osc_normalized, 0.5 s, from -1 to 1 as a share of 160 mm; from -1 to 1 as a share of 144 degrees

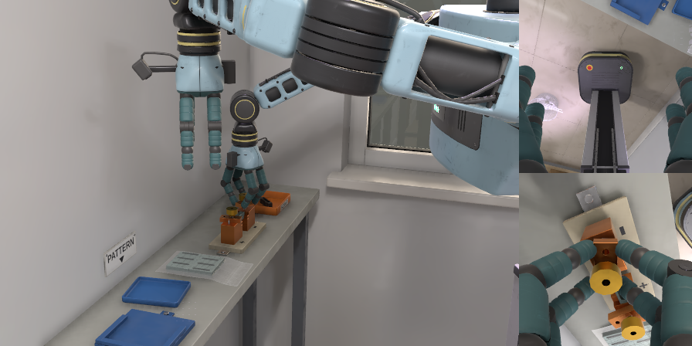R 391 -547 80, 0 0 -100, -71 70 0, 14, tips 19 -15 130, 19 15 130, -19 15 130, -19 -15 130. L 485 1 359, 0 0 -100, 0 -100 0, 112, tips 19 66 131, 19 -66 131, -19 -66 131, -19 66 131. Base. Camera 478 938 618, -8 -95 -30, -100 8 1

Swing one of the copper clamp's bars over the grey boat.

[0.000, 0.004, -0.038, 0.001, -0.003, 0.060, 1.00, 0.000, 0.000, 0.000, 0.000, 0.000, 0.000, 0.000, 0.000, 0.000, 0.000, 0.000, 0.000, 0.001, -0.002, -0.001, 0.000, 0.000, 0.000, -1.00, 0.000, 0.000, 0.000, 0.000, 0.000, 0.000, 0.000, 0.000, 0.000, 0.000, 0.000, 0.000, 0.000, 0.000, 0.000]
